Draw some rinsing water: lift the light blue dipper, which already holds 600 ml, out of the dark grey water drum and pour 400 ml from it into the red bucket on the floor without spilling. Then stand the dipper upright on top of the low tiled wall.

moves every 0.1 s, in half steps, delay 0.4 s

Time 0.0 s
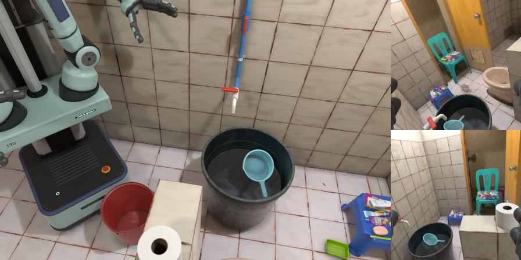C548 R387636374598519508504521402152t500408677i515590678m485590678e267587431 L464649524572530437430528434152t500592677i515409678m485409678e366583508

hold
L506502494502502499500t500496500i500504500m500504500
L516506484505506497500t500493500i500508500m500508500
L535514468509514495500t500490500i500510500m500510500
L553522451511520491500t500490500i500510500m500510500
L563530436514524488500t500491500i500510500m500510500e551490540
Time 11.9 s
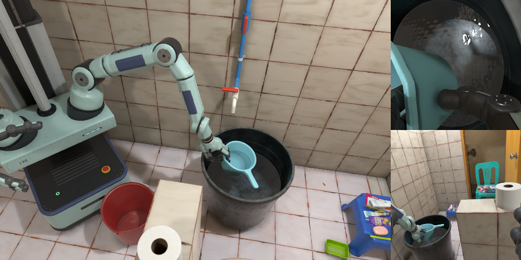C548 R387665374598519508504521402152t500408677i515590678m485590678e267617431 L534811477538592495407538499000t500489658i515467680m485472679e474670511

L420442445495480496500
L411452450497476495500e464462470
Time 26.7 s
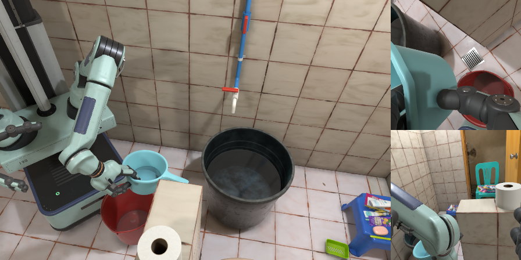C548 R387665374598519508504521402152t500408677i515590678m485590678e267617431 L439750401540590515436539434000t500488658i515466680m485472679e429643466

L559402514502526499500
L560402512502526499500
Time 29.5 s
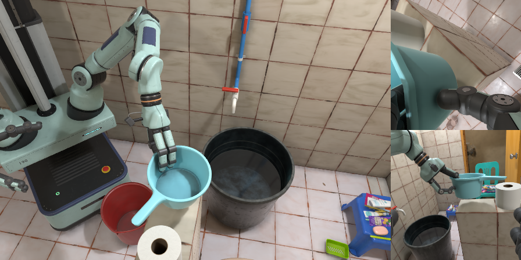C548 R387665374598519508504521402152t500408677i515590678m485590678e267617431 L477687385511584448453551572000t500489658i515466680m485472679e454641508

L499534498494502497500
L500520500
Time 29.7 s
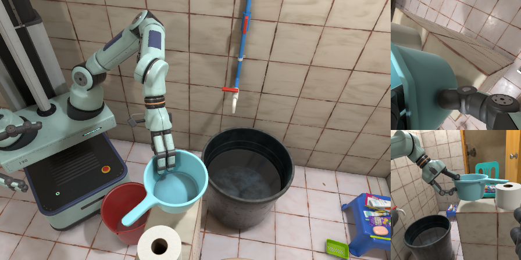C548 R387665374598519508504521402152t500408677i515590678m485590678e267617431 L477690384507584446463553576000t500489658i515466680m485472679e458646508

L500506500
hold
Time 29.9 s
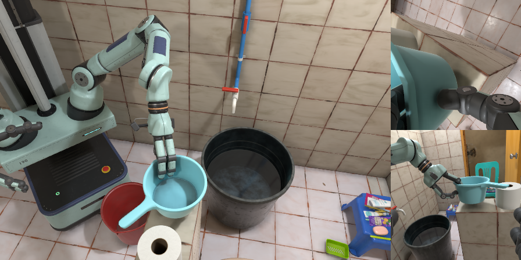C548 R387666374598519508504521402152t500408677i515590678m485590678e267617431 L478695383506582444467555577000t500489658i515466680m485472679e462650510

L500498500497500499500
hold
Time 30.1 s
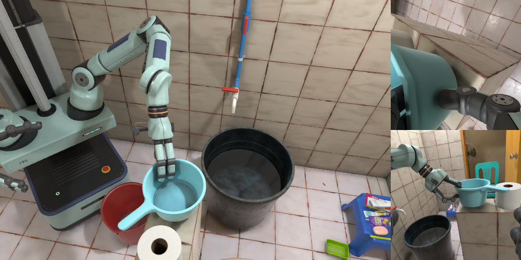C548 R387665374598519508504521402152t500408677i515590678m485590678e267617431 L477699383506581442468557576000t500488658i515466680m485472679e463651511

hold
L500498500497500499500
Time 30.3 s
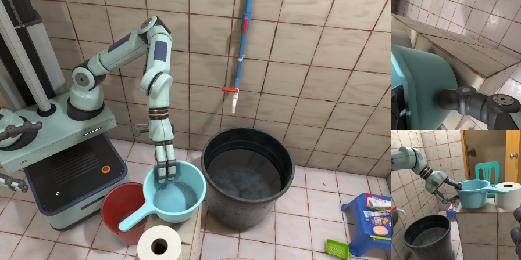C548 R387665374598519508504521402152t500408677i515590678m485590678e267617431 L477700383506581442468557576000t500488658i515466680m485472679e463651511

L501502502496500498500
L502508503
